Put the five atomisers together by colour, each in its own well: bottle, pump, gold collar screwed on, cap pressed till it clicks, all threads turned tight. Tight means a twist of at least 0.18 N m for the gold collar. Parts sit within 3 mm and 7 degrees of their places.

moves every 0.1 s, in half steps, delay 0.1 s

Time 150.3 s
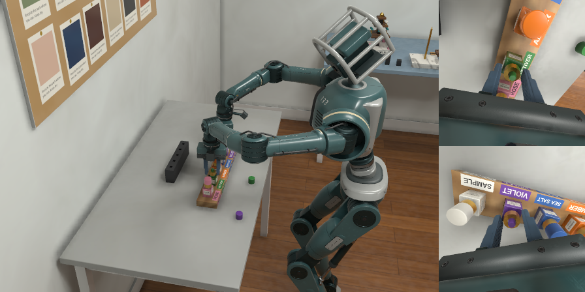C532 R505783699500600500534500406035e560720749 L492782644500600500600500498035e528711580

R500500500500476500500 L500500500
hold
R500500500500508500500 L500500500500508500500
R500500500500550500500 L500500500500550500500
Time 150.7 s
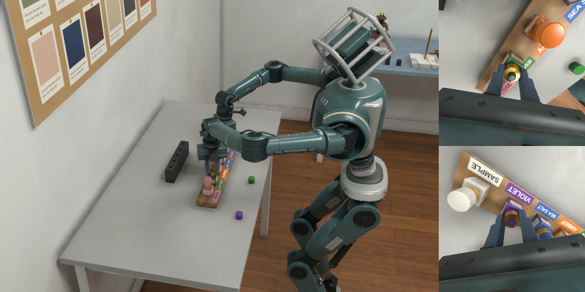C532 R505782699500600500552500415026e560720749 L492783644500600500598500517027e528710580

R500500500500594500500 L500500500500594500500
R500500500500612500500e500496500 L500500500500612500500
R500500500500616500500 L500500500500616500500
R500500500500618500500 L500500500500618500500
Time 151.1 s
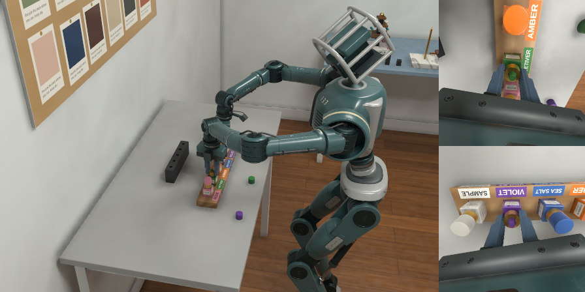C532 R505782699500600500486500401026e560720749 L492783644500600500587500451027e528711580

R502500500502616500500 L500500500500616500500
R502500500502618500500 L500500500500618500500
R502500500500618498500 L500500500500618500500
R502500500500618498500 L500500500500618500500
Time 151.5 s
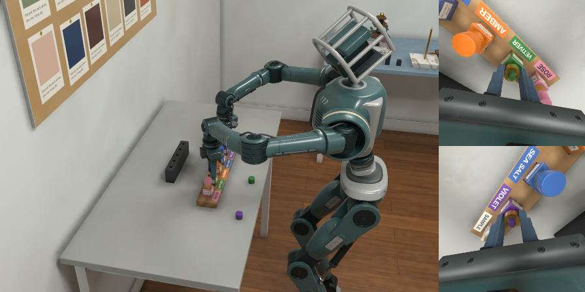C532 R504783699499600500415500448026e560720749 L492783644500600500517500401027e528712580

R502500500500616498500 L500500500500616500500
R502500500500616500500e500504500 L500500498500616500500e500496500
R502500500500618498500 L500500498500618500500
R502500500500618498500e498494498 L500500500500618500500
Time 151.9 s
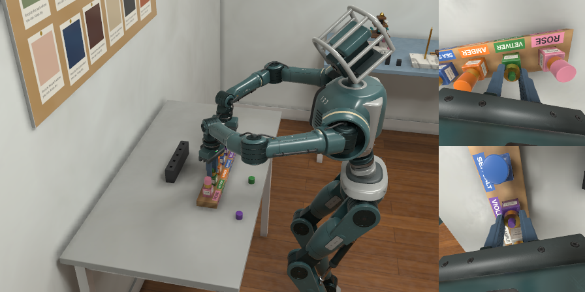C532 R504783699499600500406499533026e560721749 L492783644500600500435500424027e528713580

R502500500502618498500 L500500500500618500500
R502500500502618498500 L500498500500618500500
R502500500500616500500 L500498500500616500500e502496498
R502500500500618500500 L500498500500618500500
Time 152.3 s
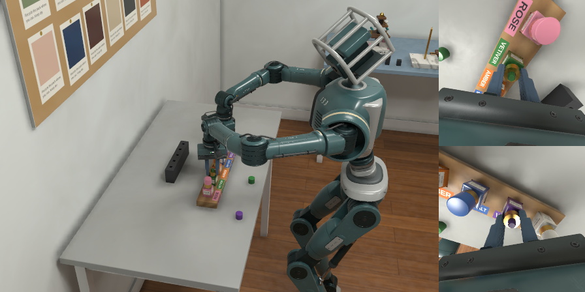C532 R504783699500600500466500594026e560720749 L492783644500600500400500502027e528714580

R502500500500618500500 L500500500500618500500
R502500500500618498500 L498500500502618500500
R502500500500616498500 L498500500502618500500
R500500500500616498500 L500498500500616500500
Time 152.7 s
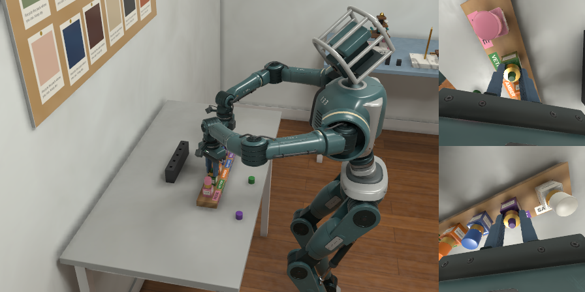C532 R505783699500600500551500586026e560721749 L492783644501600500439500579027e528714580

R500500500500618500500 L500500500500618502500e500496498
R502500500500616500500 L500500500502616502500
R502500500500616500500 L500500500502616500500
R500500500500616498500 L500500500500616500500
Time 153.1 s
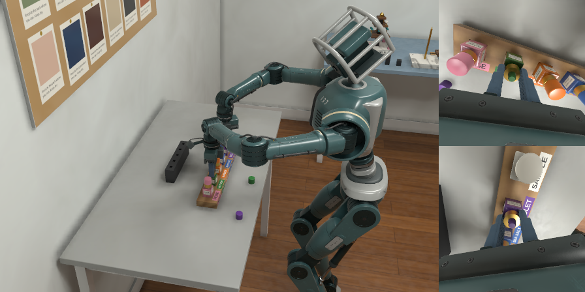C532 R505783699499600500599501514026e561722749 L492783644500600500523500597027e528714579

R500500500500610498500 L500500500500608500500
R500498500500570500500 L500500500500568500500
R502498498500524500500 L500498500500526500500
hold
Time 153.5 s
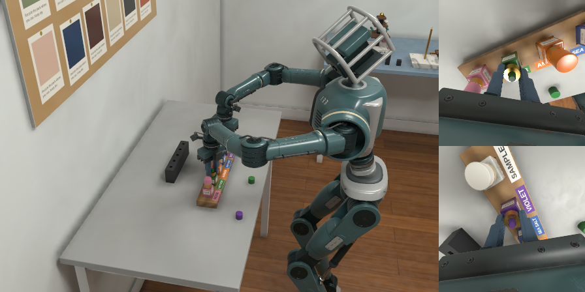C532 R504783699499600500588501453026e561723749 L492783644500600500576500565027e528715579

hold
hold
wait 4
R502498498500500500510 L500498500500500500510
R502498498500500500509 L500498500500500500509
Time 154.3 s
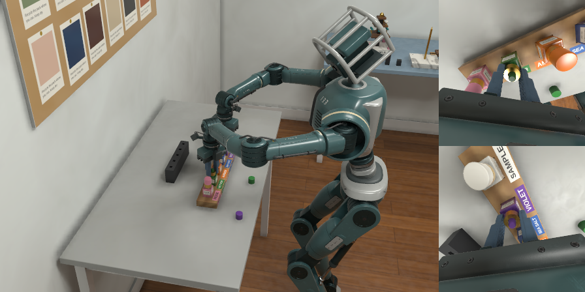C532 R505783699499600500588500453026e561723749 L492783644500600500576500565027e528715579

hold
hold
R498500502500474498500 L500502500500472500500
R500500502500426498500 L500500500500426500500e498494500
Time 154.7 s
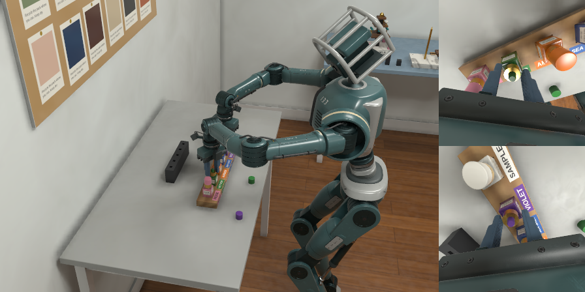C532 R505783699500600500589500455035e560723749 L492783644500600500575500567036e528715579

R500500500500394500500 L500500500500394500500
R500500500500386502500 L500500500500386500500
R500500500500382500500 L502502500500382500500
R500500500500384500500 L502500500500382500500
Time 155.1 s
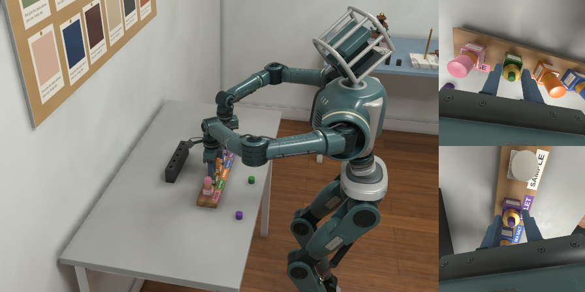C532 R505783699500600500595500531035e560722749 L492783644500600500506500600036e528714579

R500500500498386500500 L500500500500384500500e498496500
R500500500498384500500 L500500500500384500500
R498500500500382500500 L500500500500384500500
R500500500500384500500 L500500500500386500500
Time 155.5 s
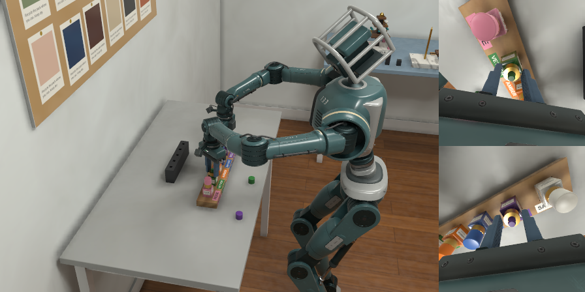C532 R505783699500600500536500593035e560721749 L492783644500600500426499567036e528714579

R500500500500384500500e500500500 L500500500500384500500e498494502
R500500500500384500500 L500500500500384498500
R500500500498382500500 L500498500500382500500
R500500500498384500500 L500500500498384500500
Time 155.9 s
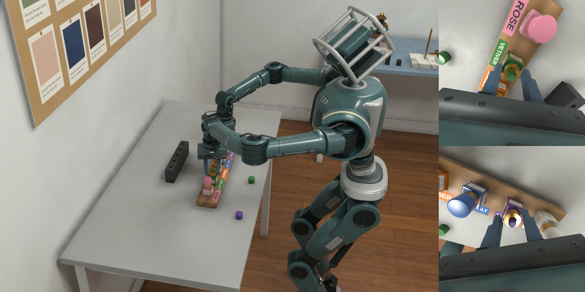C532 R505783699500600500451500587035e560721749 L492783644500600500401500486036e528713580

R500500500500384500500 L500500500500384500500
R500500500500382500500e500498500 L500500500500382500500e500494500
R500500500500382500500 L500500500500382500500
R500500500500384500500 L500500500498382500500
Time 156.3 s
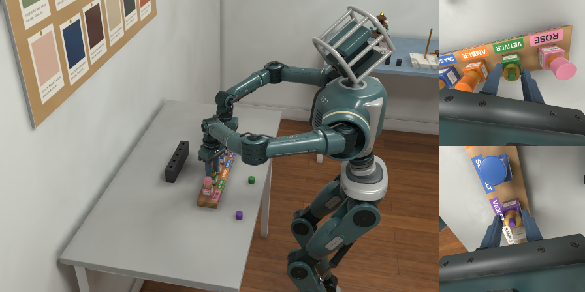C532 R505783699500600500401500517035e560721749 L492783644500600500448500414036e528713580

R500500500500384500500 L500500500500384500500
R500500500500382500500 L500500500500384500500
R500500500500384500500 L500500500500384500500
R500500500500384498500 L500500500500384500500e499490504
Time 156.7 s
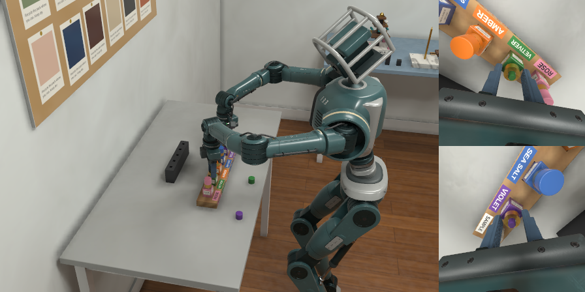C532 R505783699500600500425500434035e560720749 L492783644500600500533500406036e528713580

R500500500500384498500e500490500 L500500500500384500500
R500500500500384500500 L500500500498384500500
R500498500498384500500 L500500500500384500500
R500500500498384500500 L500500500500384500500
